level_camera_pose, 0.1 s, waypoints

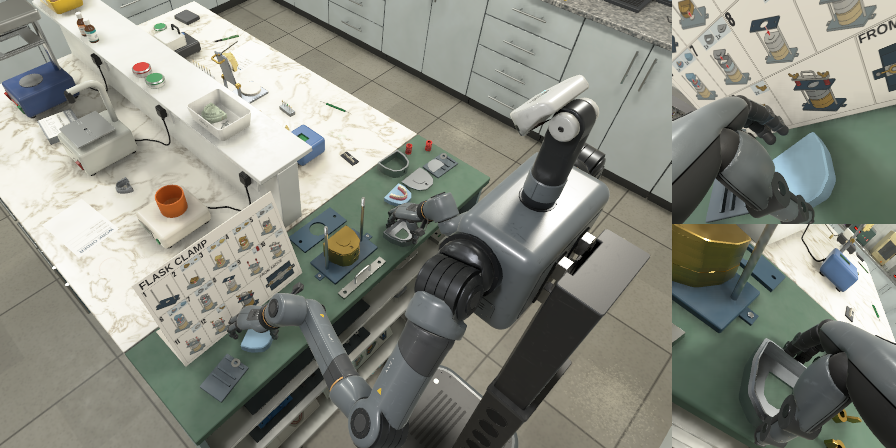R 210 1258 992, 0 100 1, -72 0 70, 81, tips 16 0 124, 28 97 126, 6 97 125, -17 96 121. L -214 1228 635, -1 100 0, 96 1 -30, 81, tips 16 3 124, 28 -95 125, 6 -95 125, -17 -95 121. Base. Camera 2180, 0 78 63, 100 0 0
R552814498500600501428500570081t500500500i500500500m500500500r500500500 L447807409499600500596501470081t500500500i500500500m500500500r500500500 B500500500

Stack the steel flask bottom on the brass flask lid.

R547802491500600501429499570067t501524501i499489502m500495500r500495501 L447807409499600500595501470081t500499500m500499500
